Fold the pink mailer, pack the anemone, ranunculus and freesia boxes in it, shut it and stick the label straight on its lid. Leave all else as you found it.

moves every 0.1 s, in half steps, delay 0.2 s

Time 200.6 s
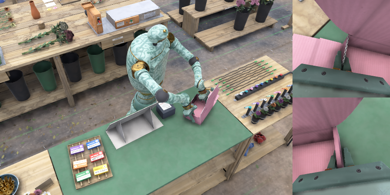C547 R592904562546581465447494416018e522815546 L628907607546583470445500417002e602862696

R503502497
hold
hold
hold
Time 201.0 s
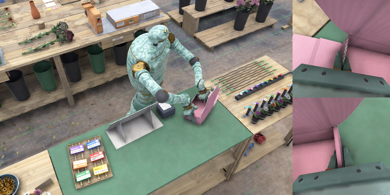C547 R592904562546582467448495415017e521815545 L629907607546583469445500417002e602862696

L502508499
L502512499
L502516499
L504520499
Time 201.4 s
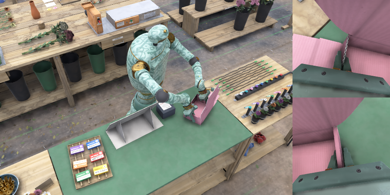C547 R592904562546582466447494415017e522815546 L629907607546583470445500417002e601862696

hold
hold
R499504496494502500507
R496502495491504499500
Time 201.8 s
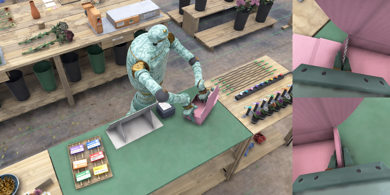C547 R592904562546582465447494415017e522815546 L629907607546583470445500417002e601862696

R497502497491504499500
hold
R501506497
hold
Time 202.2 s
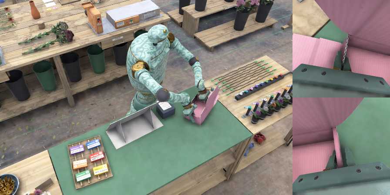C547 R591903561545580461445491417024e523814547 L629907606546583470445500417002e601862695

hold
R501506496499500498508
hold
R499512496
R499516496
